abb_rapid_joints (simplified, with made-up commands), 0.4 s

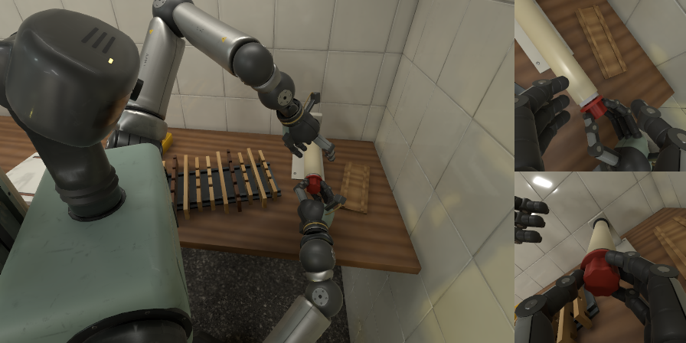R joints 9 -7 -21 114 -47 -28 144, 511 182 122, 45 89 0, 76 -39 -52, 36, tips 0 -26 145, 23 15 145, 0 29 147, -23 17 145. L joints 151 39 -120 130 -73 7 -70, 516 204 230, 57 9 -82, 37 -92 15, 72, tips 0 45 145, 23 -44 147, 0 -44 146, -23 -44 147. Torso joints 624. Base. Camera 162 -315 630, 27 75 -61, 94 -34 0
T_ROB_R: MoveAbsJ [9.0,-7.0,-21.4,114.0,-47.4,-27.7,143.9], v10, fine, tool0;
T_ROB_R: g_MoveTo 36.5;
T_ROB_R: Set_thumb [0.0,-25.5,145.0];
T_ROB_R: Set_index [23.0,14.7,144.9];
T_ROB_R: Set_middle [0.0,28.6,147.2];
T_ROB_R: Set_ring [-23.0,17.2,144.9];
T_ROB_L: MoveAbsJ [150.7,38.5,-119.8,130.3,-72.7,6.8,-69.7], v10, fine, tool0;
T_ROB_L: g_MoveTo 71.7;
T_ROB_L: Set_thumb [0.0,45.5,145.0];
T_ROB_L: Set_index [23.0,-43.9,147.0];
T_ROB_L: Set_middle [0.0,-43.9,146.4];
T_ROB_L: Set_ring [-23.0,-43.9,147.0];
Set_torso [624.4];
Set_base [0.0,0.0,0.0];

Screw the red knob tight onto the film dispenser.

T_ROB_R: MoveAbsJ [12.9,1.0,-28.7,114.9,-38.9,-25.2,102.1], v80, fine, tool0;
T_ROB_R: g_MoveTo 56.9;
T_ROB_R: Set_thumb [0.0,-38.8,144.6];
T_ROB_R: Set_index [23.0,31.7,145.9];
T_ROB_R: Set_middle [0.0,36.2,146.2];
T_ROB_R: Set_ring [-23.0,32.4,145.9];
T_ROB_L: MoveAbsJ [150.8,38.5,-119.8,130.3,-72.7,6.8,-69.7], v10, fine, tool0;
T_ROB_L: g_MoveTo 72.1;
T_ROB_L: Set_thumb [0.0,45.9,145.0];
T_ROB_L: Set_index [23.0,-44.3,147.0];
T_ROB_L: Set_ring [-23.0,-44.7,147.0];
